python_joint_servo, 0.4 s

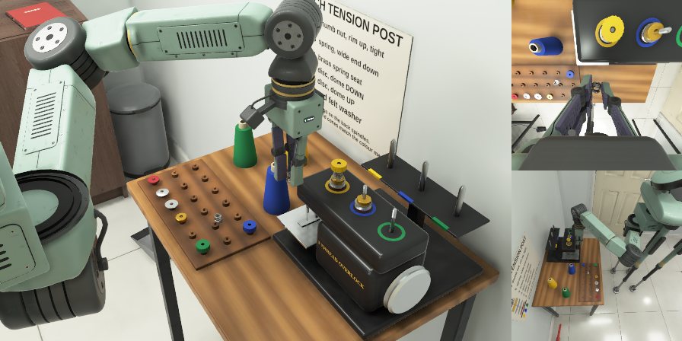R joints -72 108 71 116 65 99 133, 619 70 194, -1 0 -100, -2 -100 0, 15. Torso joints 579. Base. Camera 220 -506 715, 40 70 -59, 85 -52 -3
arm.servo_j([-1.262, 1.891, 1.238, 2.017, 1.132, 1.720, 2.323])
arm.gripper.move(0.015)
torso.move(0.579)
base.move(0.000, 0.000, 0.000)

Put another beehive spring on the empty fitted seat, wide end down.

arm.servo_j([-1.016, 1.978, 1.290, 1.803, 1.105, 1.728, 2.281])
arm.gripper.move(0.012)
